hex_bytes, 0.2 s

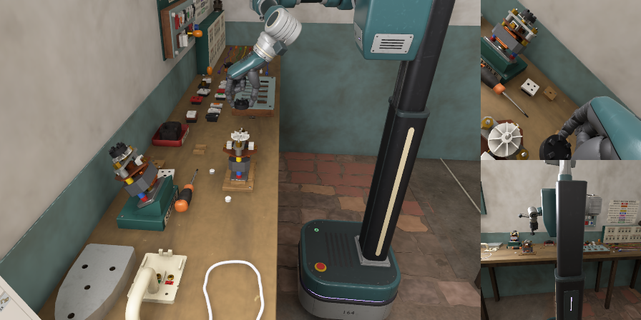R 3 372 939, 0 100 1, -100 0 -4, 20, tips 15 22 124, 15 70 125, 6 45 63, -10 43 56, -22 42 51. Base. Camera 1375, 0 51 86, 100 0 0

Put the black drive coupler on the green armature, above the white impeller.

79C7EE7DD7FF817800F1D8008008008008008008008008008008008008008008007FAA157FC
